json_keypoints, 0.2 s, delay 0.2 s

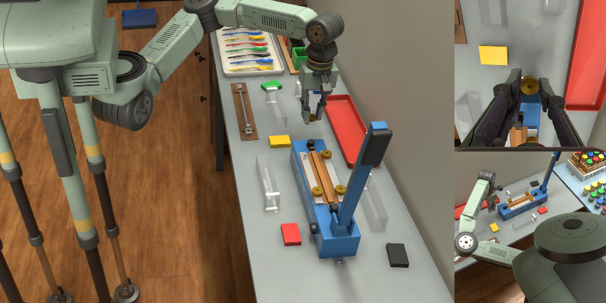R 705 33 113, 0 0 -100, 100 2 0, 23. Base. Camera 354 -1019 921, 9 75 -66, 99 -11 1
{"arm": {"points": [705.1, 32.4, 232.7, 683.6, 32.6, 112.7, 726.4, 33.3, 112.7]}, "base": [0.0, 0.0, 0.000]}

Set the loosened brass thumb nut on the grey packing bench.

{"arm": {"points": [704.7, 32.9, 162.3, 687.7, 33.0, 42.3, 721.7, 33.1, 42.3]}, "base": [0.0, 0.1, 0.000]}
